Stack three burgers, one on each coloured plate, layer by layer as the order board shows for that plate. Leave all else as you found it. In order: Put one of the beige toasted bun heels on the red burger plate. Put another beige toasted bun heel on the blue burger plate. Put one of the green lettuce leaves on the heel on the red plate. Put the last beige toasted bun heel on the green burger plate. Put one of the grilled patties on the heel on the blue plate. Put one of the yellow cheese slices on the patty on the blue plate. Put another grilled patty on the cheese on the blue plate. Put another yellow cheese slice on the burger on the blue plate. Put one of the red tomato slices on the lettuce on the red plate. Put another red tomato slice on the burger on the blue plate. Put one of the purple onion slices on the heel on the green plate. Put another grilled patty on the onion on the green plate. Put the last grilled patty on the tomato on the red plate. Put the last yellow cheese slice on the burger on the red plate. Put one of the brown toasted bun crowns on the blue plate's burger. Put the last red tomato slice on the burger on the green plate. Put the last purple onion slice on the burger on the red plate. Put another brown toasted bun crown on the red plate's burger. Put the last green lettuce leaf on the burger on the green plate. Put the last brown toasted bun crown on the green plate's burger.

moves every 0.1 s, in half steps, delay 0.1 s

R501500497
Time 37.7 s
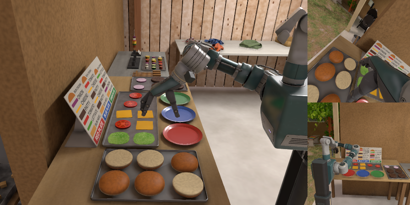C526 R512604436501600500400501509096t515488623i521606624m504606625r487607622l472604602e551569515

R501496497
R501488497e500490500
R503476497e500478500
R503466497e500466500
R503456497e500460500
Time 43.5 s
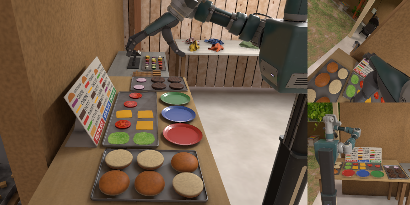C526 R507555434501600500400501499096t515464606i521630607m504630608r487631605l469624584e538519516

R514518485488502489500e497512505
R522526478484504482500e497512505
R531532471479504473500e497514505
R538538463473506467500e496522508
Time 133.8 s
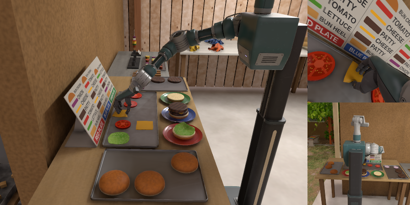C526 R464659540498600500400498510026t515526625i521568626m504566626r488562622l472563609e540572592

Rt500506500m500498499r500495500l500496500
Rr500495500l500495500
Rt500506500r500495500
Rt500506500m500499500r500495500l500495500
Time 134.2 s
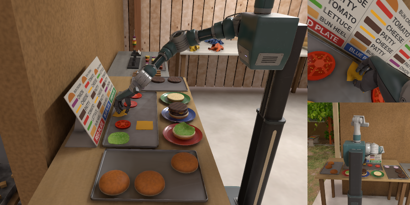C526 R464659540498600500400498510020t515531625i521567625m504566626r488556622l472557609e540572592

Rt500507500r500495500l500495500
Rt500508499r500495500l500495500
Rt500509499r500495500l501495500
R503508501t500510499
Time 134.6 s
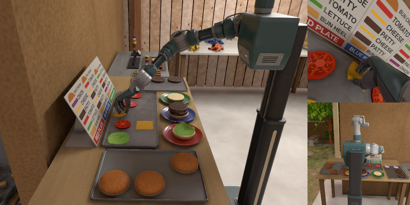C526 R464659540498600500400498510017t515534626i521567625m503567626r488549622l472550609e540572592

R504496501t500509499
R504478501t500511498
R502454499t500507498i500498500m501497499r500513500l499511500
R504434499t501509497i500495499m501497499l500513500
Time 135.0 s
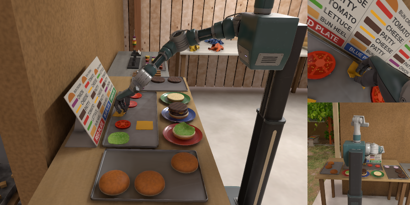C526 R464656540499600500400499510007t515543625i521567625m504565626r488547622l473549609e541570594

R504436499t501510496i500494499m500496499e493462513
R504448499t500498501i500499500m500498500r500496500l500498500
R501470497t499497502i500498501m500496500r500495500l500495500
Rt499494502i500497500m500496500r500494500l500495500
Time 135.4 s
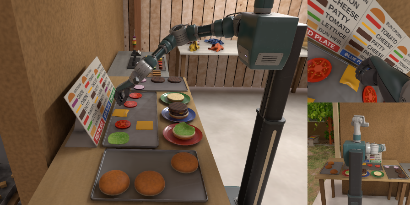C526 R465645540498600500400498510000t515548623i521563625m504562625r487556622l472558609e540564597

Ri500495500m500495500r500496500l500496500
Ri500495500m500496500
R504504499t500491500i500499500m500501500r500506500l500506500
R503520503t500486500i500506500m500507500r500511500l500513500
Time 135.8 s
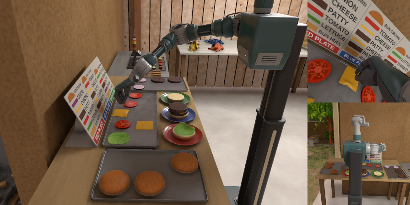C526 R464644540499600500400499510000t515544624i521557625m504556625r487551622l472553609e540564597

R502540508500498500500t500482500i500512500m500513500r500516500l499515500
R501556508t500481500i500516500m500515500r500516500l500513500
R502562506502496499500m500512500r500510500l500512500
R501552502r500508500l501509500
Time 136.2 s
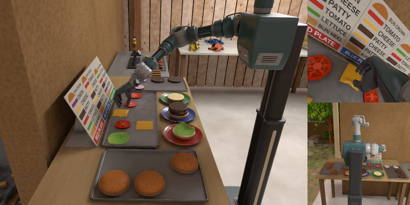C526 R464653542499600500400499509033t515523625i521571625m504571625r487570622l472571609e541570595

R502534499
R502516499
R504506499
hold
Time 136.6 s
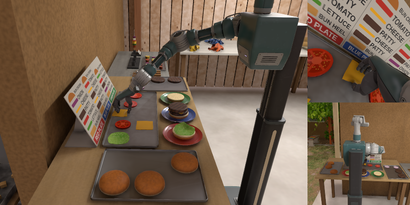C526 R464659542499600500400499507041t515519624i521574625m504575625r487576622l472578609e541572593

hold
Rt501506500i500496500m500496500r500494500l500496500
hold
Ri500496500m500496500r500494500l500496500
Rt500505500i500496500m500496500r500494500l500495500
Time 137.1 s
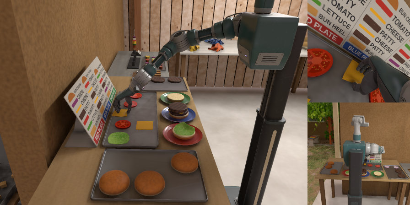C526 R464659542499600500400499507036t515521624i521573625m504572625r487570622l472574609e541572593

Rt500505500i500496500m500496500r500494500l500495500
Rt500505500i500495500m500496500r500494500l500495500
R506508498t500506500i500495500m500496500r500494500l500495500
Rt500506500i500494500m500496501r500494500l500494500
